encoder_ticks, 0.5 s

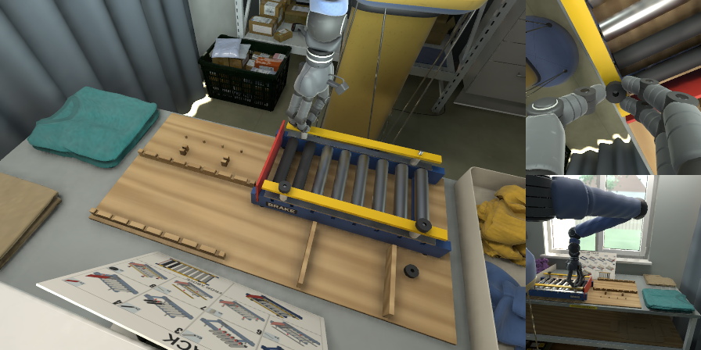R joints 98 47 -121 132 -68 -13 -157, 527 -241 138, 1 -1 -100, 84 -54 1, 18, tips 0 -21 176, 15 20 178, -15 20 178. Torso joints 825. Base. Camera 1105 -225 653, -57 -14 -81, -24 97 0
3161,2582,670,3546,1279,1899,265,18,0,-21,176,15,20,178,-15,20,178,825,0,0,2048

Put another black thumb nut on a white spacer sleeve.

3150,2580,686,3542,1266,1899,817,4,0,-15,174,15,15,176,-15,14,176,825,0,0,2048
